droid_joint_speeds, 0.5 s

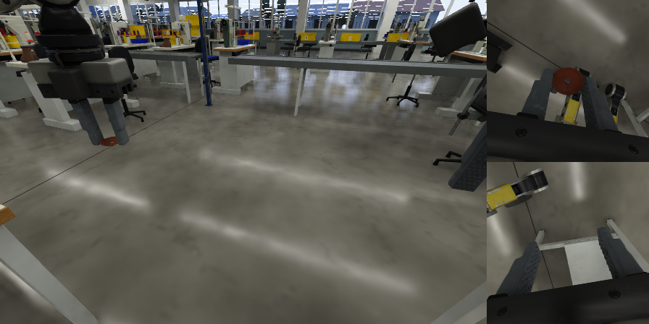R joints 157 46 -121 119 -43 90 157, 299 -180 146, 0 0 -100, 99 -11 0, 66. L joints 144 57 -124 101 119 -99 49, 397 306 121, 0 0 -100, 21 -98 0, 34. Torso joints 237. Base. Head 11 33. Camera 128 17 280, 82 16 -55, 19 -98 0

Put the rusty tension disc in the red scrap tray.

[0.00, 0.00, 0.00, 0.00, 0.00, 0.00, 0.00, 0.40, 0.00, 0.01, 0.00, 0.00, 0.00, -0.01, 0.00, 0.74, 0.000, 0.115, -0.006, -0.223, 0.00, 0.00]
